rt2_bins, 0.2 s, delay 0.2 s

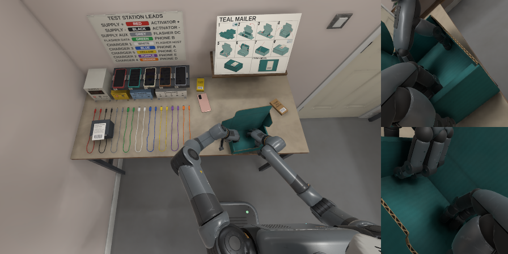R 572 -64 839, 1 0 -100, 91 42 1, 67, tips 17 4 124, 27 88 125, 6 88 125, -16 88 121. L 570 78 854, 7 4 -100, -14 99 3, 13, tips 15 -35 123, 25 -64 122, 6 -65 122, -14 -66 120. Base. Camera 191 301 1940, 41 2 -91, -2 -100 -3

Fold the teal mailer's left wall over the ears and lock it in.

0 128 128 128 128 128 128 85 128 128 128 128 128 128 128 128 128 128 128 128 128 130 157 113 120 130 141 128 134 128 128 126 128 128 127 128 128 127 128 128 128 128
